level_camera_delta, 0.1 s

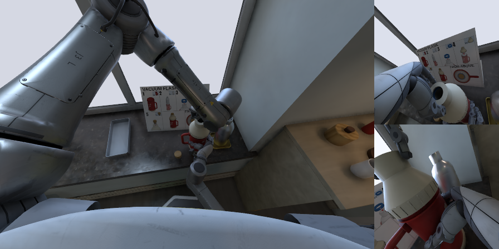R 69 671 385, -35 44 83, 92 1 38, 94, tips 9 -6 133, 25 105 137, 7 103 136, -11 102 133. L 62 509 392, 0 100 0, 70 0 -71, 37, tips 12 -12 134, 15 -82 135, 7 -49 68, -11 -47 60. Base. Head 3 54. Camera 771, 0 81 58, 100 0 0

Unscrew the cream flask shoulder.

R500500500500500499485t487537500i499488502m500484499r501496500 L500500500500502500499t500501500i500501500m500500500r500501500 B500500500
